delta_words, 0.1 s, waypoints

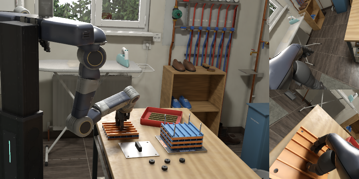R -31 707 1732, 0 100 0, -27 0 96, 35, tips 15 21 125, 23 71 126, 6 70 125, -10 40 66, -21 39 59. L -501 383 1976, 0 100 0, -54 0 -84, 96, tips 15 12 123, 21 -106 124, 4 -106 125, -13 -107 122, -28 -104 102. Base. Camera 746, 2 28 96, 100 -6 0

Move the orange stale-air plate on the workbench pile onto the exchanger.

R down 2 near 1 tipaway 0 close 19t501510498i499492499m500494498r500500500l501500499 L right 0 tipaway 0 B500500500
